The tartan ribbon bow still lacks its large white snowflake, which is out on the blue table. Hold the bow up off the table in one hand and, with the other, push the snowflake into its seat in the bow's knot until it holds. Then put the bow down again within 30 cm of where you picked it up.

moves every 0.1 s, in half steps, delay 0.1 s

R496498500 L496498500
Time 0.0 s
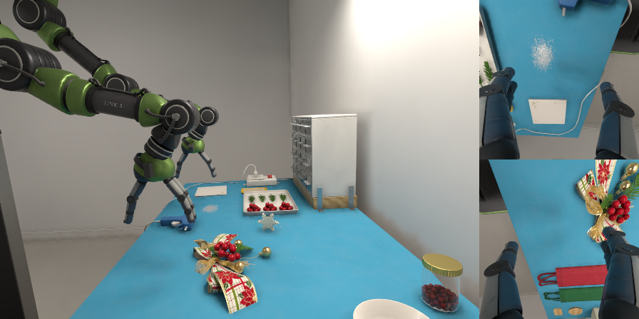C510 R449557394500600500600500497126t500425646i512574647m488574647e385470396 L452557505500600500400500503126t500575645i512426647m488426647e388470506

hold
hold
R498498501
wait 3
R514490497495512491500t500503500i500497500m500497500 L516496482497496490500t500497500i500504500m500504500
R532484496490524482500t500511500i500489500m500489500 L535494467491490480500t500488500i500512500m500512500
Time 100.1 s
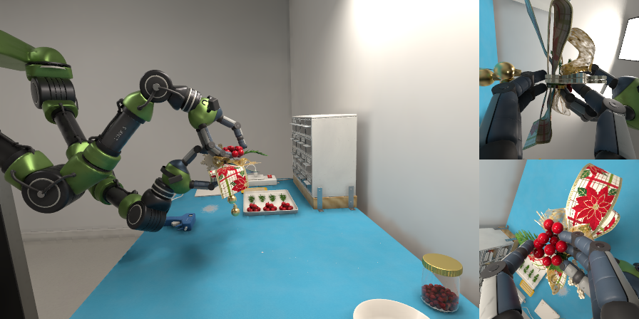C510 R490525416547588494426536443040t500453645i512508646m488512648e385538404 L484532420596475514474404507037t500528645i512474647m488473647e371538465

L492498502
L485500501t500502500
L475502500t500502500i500499500
L468504499m500499500
R499498503499500503500 L465504499500500500500
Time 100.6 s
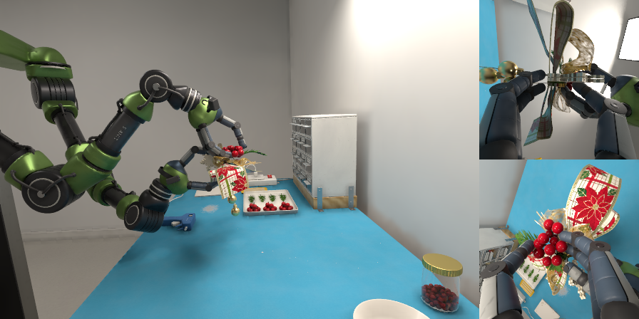C510 R490525416547588494426536443040t500453645i512508646m488512648e385538404 L481532420596475514474404507041t500530645i512471647m488471647e370540466

R499496503497500504500 L451508497
R500496504496500505500 L420512491
R500496504494500506500 L406514499501508502500
R498496505494500506500 L417506523499522503500
R497496504494500506500 L441498546498534505500
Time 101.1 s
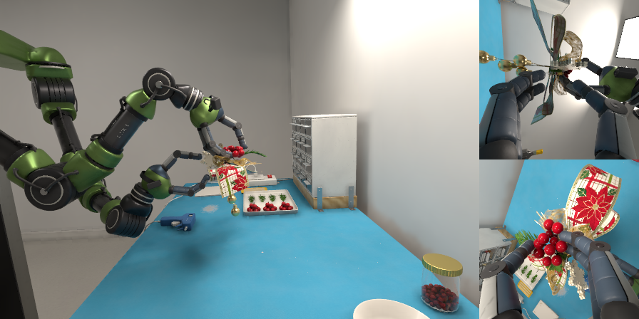C510 R490525416545589493425533442040t500453645i512508646m488512648e386536404 L471534419596476513475404507042t500530645i512471647m488471647e361547470

R500498504494502506500 L462492559494540506500
R500498504496502505500 L473490556485538506500
L482492542473534505500
L487492530464528506500
L491494521460526506500
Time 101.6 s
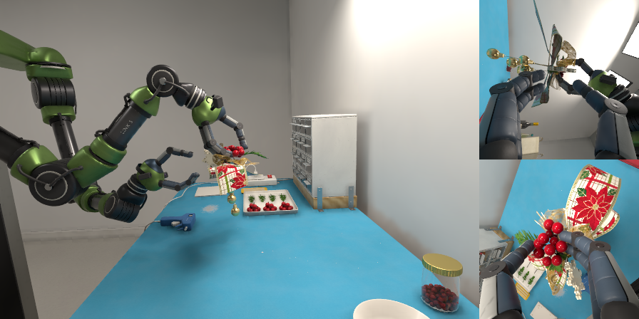C510 R490524417542590489424528442040t500453645i512508646m488512648e388534406 L462534428597480489483404522042t500530645i512471647m488471647e346559486

L493494520458524507500
L495496521459524509500
R498498501 L495494521460522510500
L497494520458522511500
L497494520459522513500
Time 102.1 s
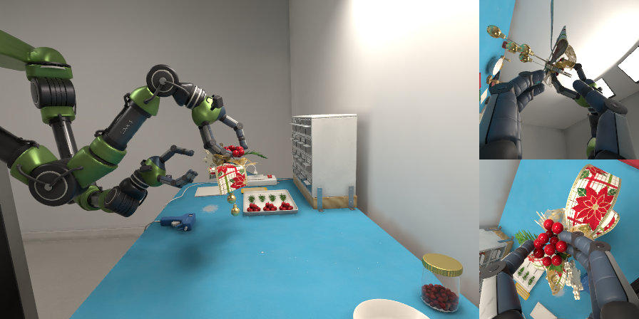C510 R490524417541590489424528442040t500453645i512508646m488512648e388534406 L461533432596482478495413549042t500530645i512471647m488471647e343561490

L499494519459522513500
L499492519459522513500
L501492518460522515500
L501494518458522516500
L501494515459522517500
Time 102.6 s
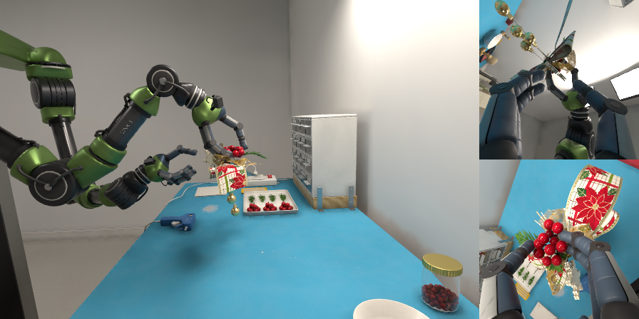C510 R490524417541590489424528442040t500453645i512508646m488512648e388534406 L462532435593483468512431571042t500530645i512471647m488471647e340562493

L502494512459522517500
L505496509462522518500
L505496504462522518500
L505496502463522520500
L506498499461522521500
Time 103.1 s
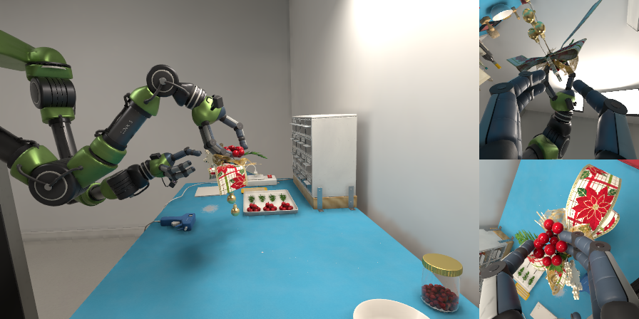C510 R490524417541590489424528442040t500453645i512508646m488512648e388534406 L463531437590485459529453583042t500530645i512471647m488471647e338563496

L506496499462522523500
L508496498462522523500
L508496498463522525500
L508496498463522525500
L509496500464520526500
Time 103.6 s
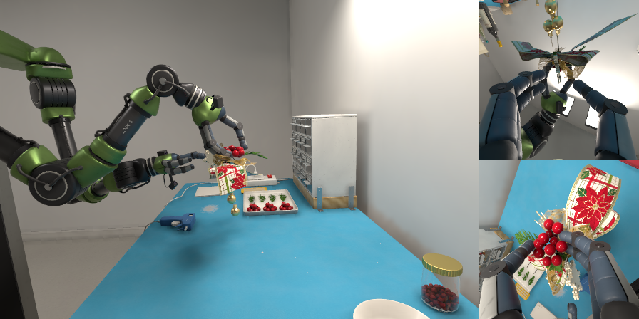C510 R490524417541590489424528442040t500453645i512508646m488512648e388534406 L465531436585487449549484586042t500530645i512471647m488471647e339563496

L506496499470518521500
L504496498481512515500
L500498500
hold
hold
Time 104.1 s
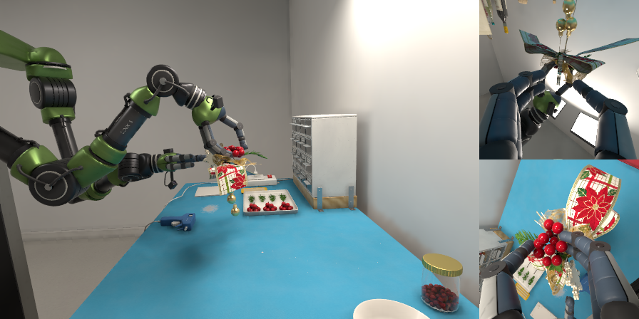C510 R490524417541590489424528442040t500453645i512508646m488512648e388534406 L466531436581488443558504581042t500530645i512471647m488471647e340562497

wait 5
L499500498
hold
hold
hold
hold
L496500500499498498500t500493500i500508500m500508500
L494502501497498495500t500488500i500512500m500512500
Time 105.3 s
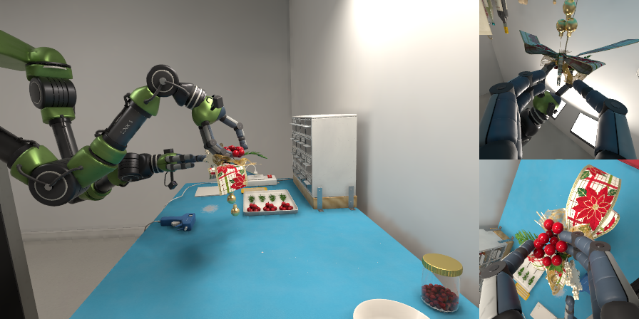C510 R490524417541590489424528442040t500453645i512508646m488512648e388534406 L466531435581488443558504581042t500530645i512471647m488471647e340562497

L491504500496498493500
L494506501496498493500t500497499i500503499m500503499
L497504499t500498500i500503500m500503500
L503500496t500498499i500502499m500502499
L508496493t500495499i500504499m500504499
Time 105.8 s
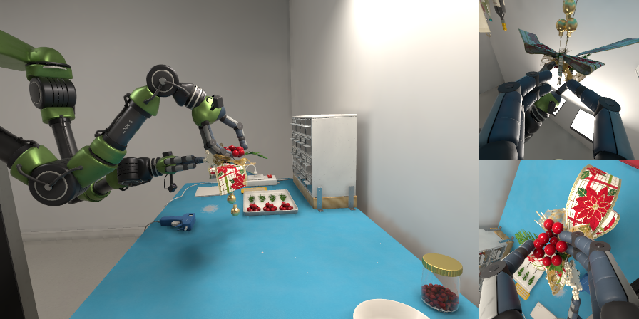C510 R490524417541590489424528442040t500453645i512508646m488512648e388534406 L465532435581484444557504582022t500520645i512481646m488481646e339563497

L511496492t500501500i500501500m500501500
L515496490t500498500i500502500m500502500
L519494485t500501501i500500501m500500501
L526490481t500499500i500501500m500501500
L531490478t500500501i500499501m500499501
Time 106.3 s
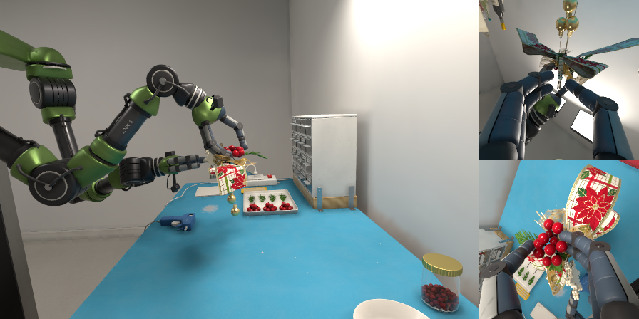C510 R490524417541590489424528442040t500453645i512508646m488512648e388534406 L468531433581484444557504582017t500518645i512484646m488484646e342562495

L533492477
L531492478
L526492481
L521494484
L516494487
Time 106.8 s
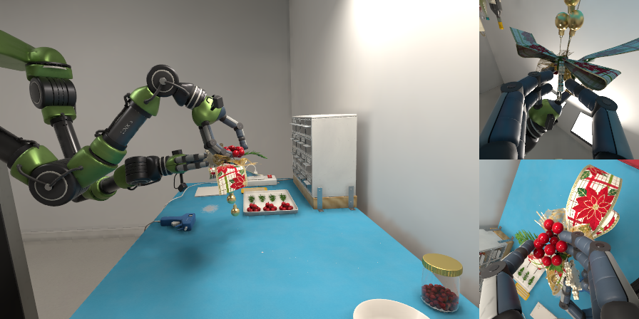C510 R491524417541590489424528442040t500453645i512508646m488512648e388534406 L475530429581484444557504582018t500518646i512483647m488483647e348560491

L511496492
hold
hold
L500498500
hold
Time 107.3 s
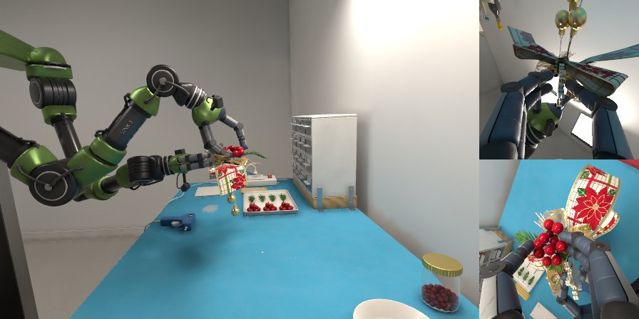C510 R490524417541590489424528442040t500453645i512508646m488512648e388534406 L477530427581484444557504582018t500518646i512483647m488483647e351558489

hold
hold
hold
hold
hold
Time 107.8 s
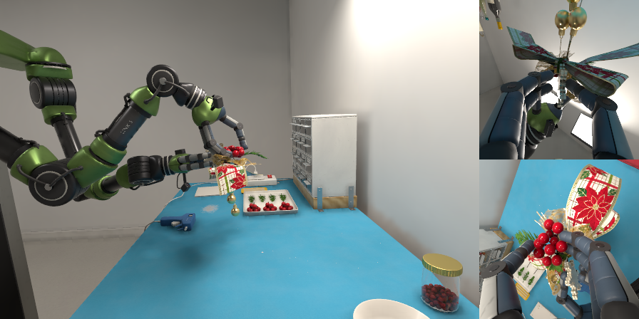C510 R490524417541590489424528442040t500453645i512509646m488512648e388534406 L477530427581484444557504582018t500518646i512483647m488483647e351558489

hold
hold
hold
hold
hold
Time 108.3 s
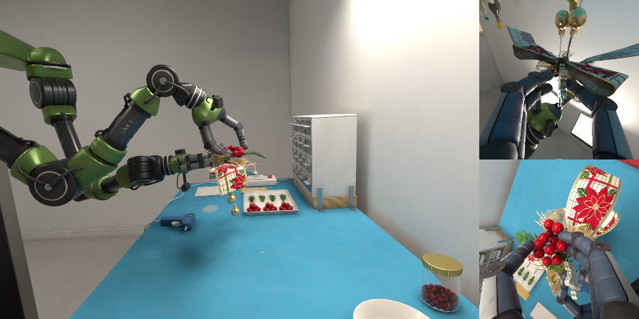C510 R490524417541590489424528442040t500453645i512509646m488512648e388534406 L477530427581484444557504582018t500518646i512483647m488483647e351558489

hold
hold
hold
hold
hold
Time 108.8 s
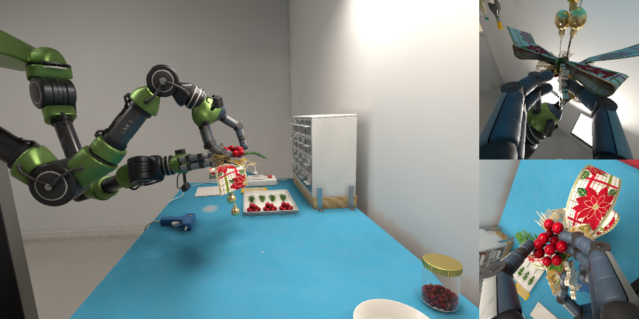C510 R490524417541590489424528442040t500453645i512509646m488512648e388534406 L477530427581484444557504582018t500518646i512483647m488483647e351558489

hold
hold
L497498504
hold
hold
L498498501
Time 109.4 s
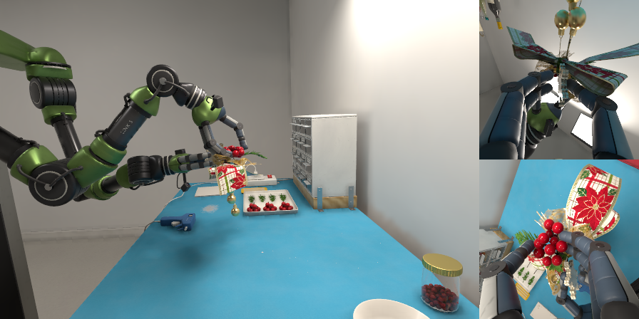C510 R490524417541590489424528442040t500453645i512509646m488512648e388534406 L477530427581484444557504582018t500518646i512483647m488483647e351558489

hold
hold
hold
hold
hold
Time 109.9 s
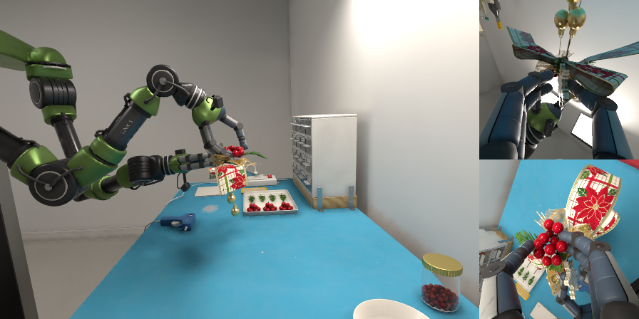C510 R490524417541590489424528442040t500453645i512509646m488512648e388534406 L477530427581484444557504582018t500518646i512483647m488483647e351558489

Lt500497500i500504500m500504500
Lt500495500i500506500m500506500
Lt500495500i500506500m500506500
Lt500495500i500506500m500507500
Lt500495500i500506500m500507500
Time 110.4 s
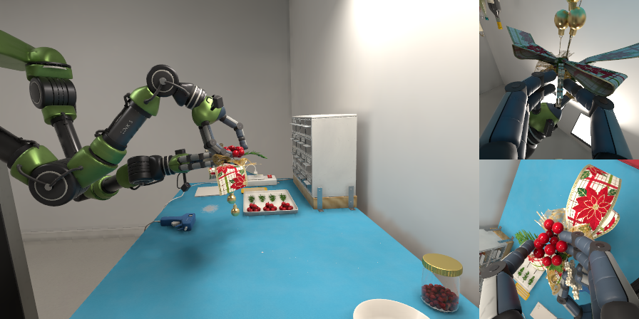C510 R490524417541590489424528442040t500453645i512509646m488512648e388534406 L477530427581484444557504582008t500513646i512488647m488488647e351558489

Lt500495500i500506499m500507499
Lt500497499i500503499m500504499
Lt500492497i500507497m500507497
Lt500491496m500507497
Li500507497
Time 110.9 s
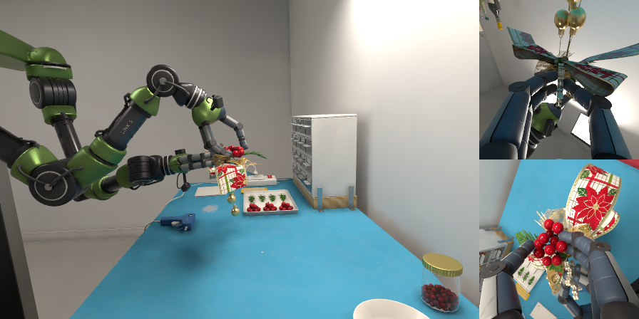C510 R490524417541590489424528442040t500453645i512509646m488512648e388534406 L477530427581484444557504582003t500511646i512491647m488491648e351558489

hold
hold
hold
hold
hold
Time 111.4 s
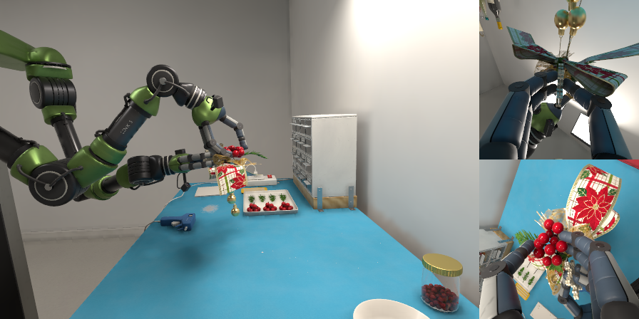C510 R490524417541590489424528442040t500453645i512509646m488512648e388534406 L477530427581484444557504582003t500511646i512491647m488491648e351558489

hold
hold
L498496501504500503500
L498492501507502505500
L499490503511502508500
L499490503513504507500
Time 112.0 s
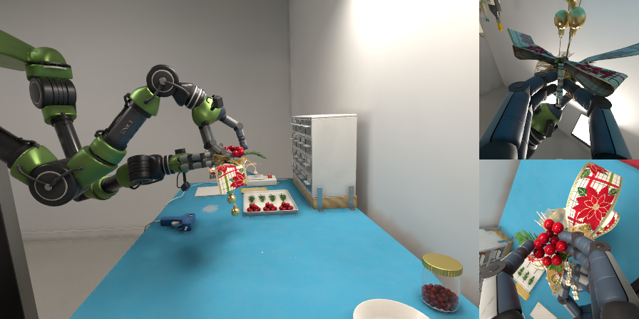C510 R490524417541590489424528442040t500453645i512509646m488512648e388534406 L477530427581486444557503582003t500511646i512491647m488491648e351558489

L499492503510504506500
L496492502506502503500
L496492502
L496490502
L496488502
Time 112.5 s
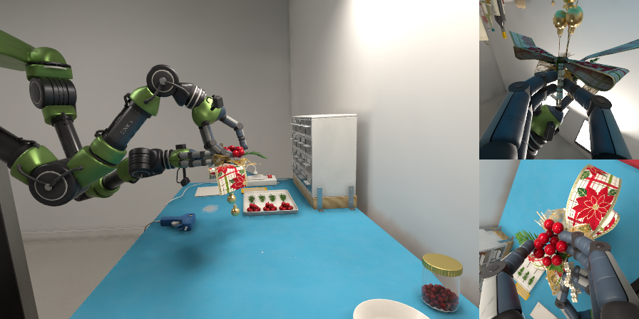C510 R490524417541590489424528442040t500453645i512509646m488512648e388534406 L477528428581492442559500581003t500511646i512491647m488491648e352558489

L496488502
L496488502
L496488502
L496488502
hold
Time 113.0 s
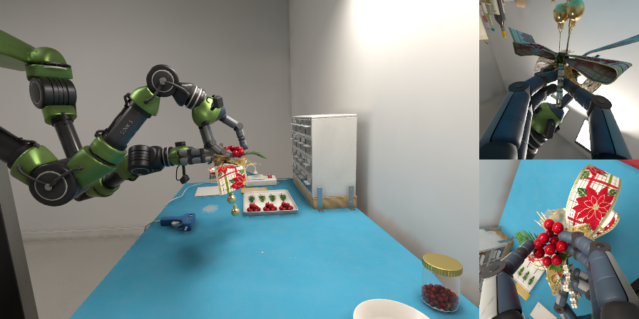C510 R490524417541590489424528442040t500453645i512509646m488512648e388534406 L477526428581492442559500581003t500511646i512491647m488491648e352558489

hold
hold
hold
hold
hold
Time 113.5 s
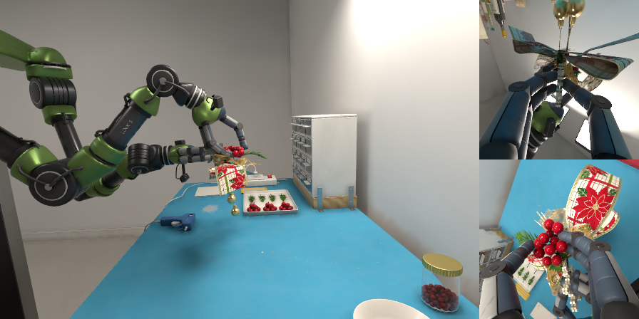C510 R490524417541590489424528442040t500453645i512509646m488512648e388534406 L477525428581492442558500581003t500511646i512491647m488491648e352558489

hold
hold
hold
hold
hold
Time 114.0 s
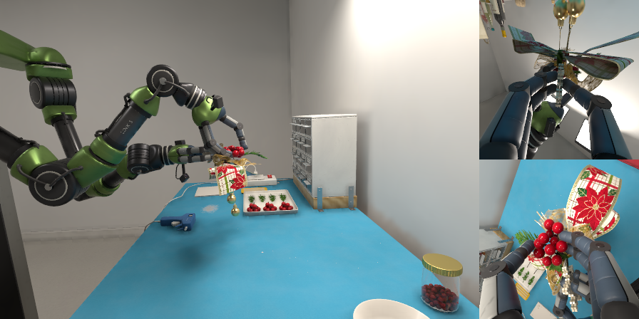C510 R490524417541590489424528442040t500453645i512509646m488512648e388534406 L477525428581492442558500581003t500511646i512491647m488491648e352558489

hold
L498500501499502498500
L497500499499504498500
L497502499
L497502499
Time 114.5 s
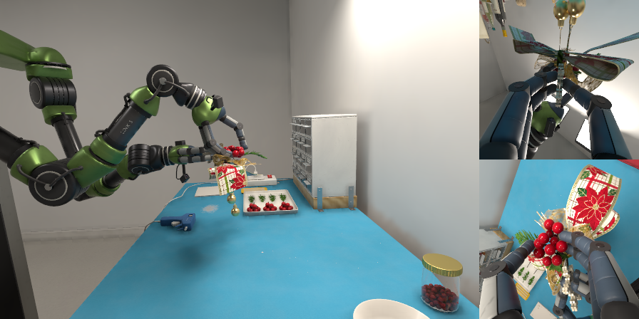C510 R490524417541590489424528442040t500453645i512509646m488512648e388534406 L477526428580492441559500580003t500511646i512491647m488491648e352558489

hold
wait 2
L498500501
L498502501503500501500
hold
L498504501
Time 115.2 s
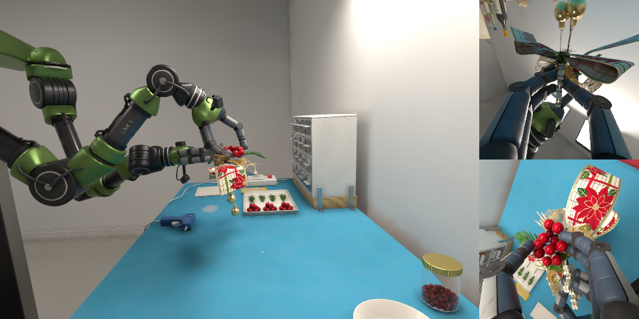C510 R490524417541590489424528442040t500453645i512509646m488512648e388534406 L477526428580491440560500580003t500511646i512491647m488491648e352558490

L498504501
L500506500
L500506500
L500506500
hold
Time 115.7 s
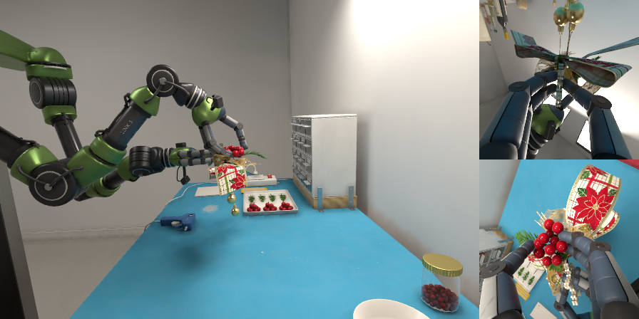C510 R490524417541590489424528442040t500453645i512509646m488512648e388534406 L477528428580492440560500580003t500511646i512491647m488491648e352558490

hold
hold
hold
L496500500497502499500
hold
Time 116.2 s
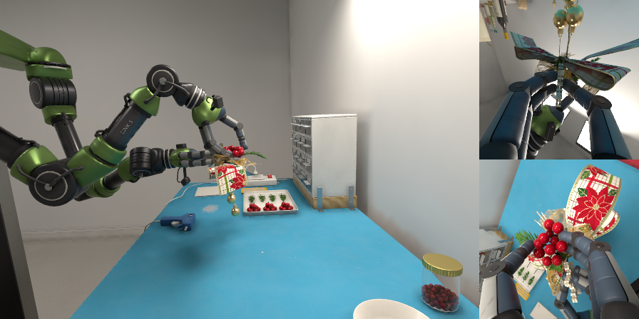C510 R490524417541590489424528442040t500453645i512509646m488512648e388534406 L478528428580492440560500580003t500511646i512491647m488491648e352558490

L496502500
hold
L498500501
hold
hold
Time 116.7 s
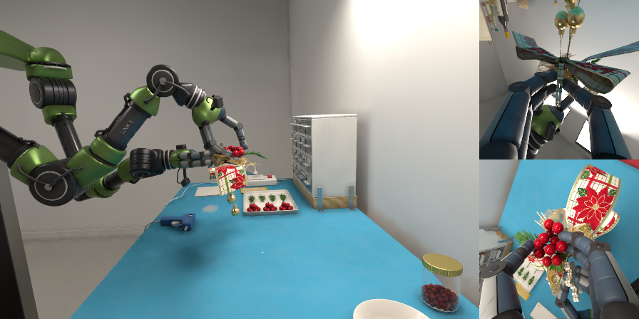C510 R490524417541590489424528442040t500453645i512509646m488512648e388534406 L477529427579492440561500580003t500511646i512491647m488491648e351558490

hold
hold
hold
hold
hold
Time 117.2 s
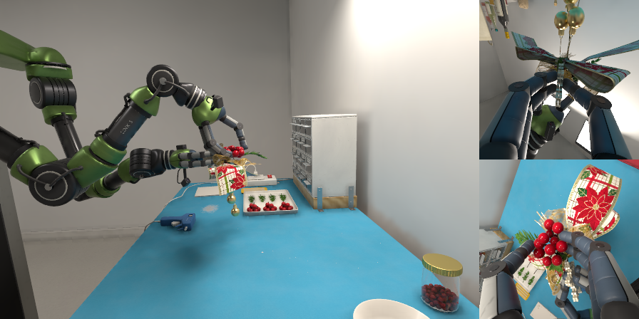C510 R490524417541590489424528442040t500453645i512509646m488512648e388534406 L477529427579492440561500580003t500511646i512491647m488491648e351558490

hold
hold
hold
hold
L498500501
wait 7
